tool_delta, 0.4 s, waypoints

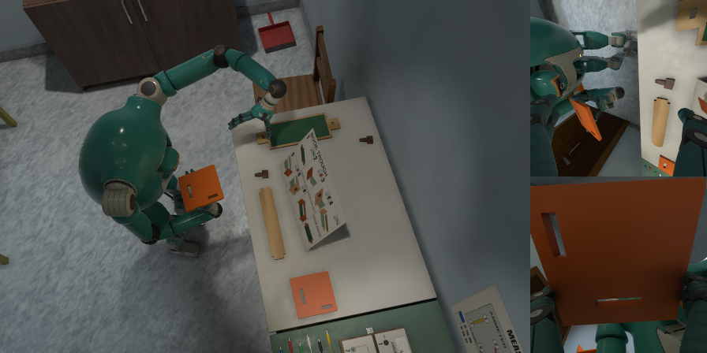R -379 1622 715, -20 -98 0, -29 6 95, 126, tips 0 -88 137, 12 86 139, -12 86 139. L -152 1565 945, -51 80 -31, 85 53 -3, 126, tips 0 88 137, 12 -87 139, -12 -87 139. Base. Camera 1827, -5 90 43, 100 6 0

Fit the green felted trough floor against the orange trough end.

R493505484526507550500t500525510i500478509m500479509 L518514505491511517500t500499500i500500499m500500499 B500500500
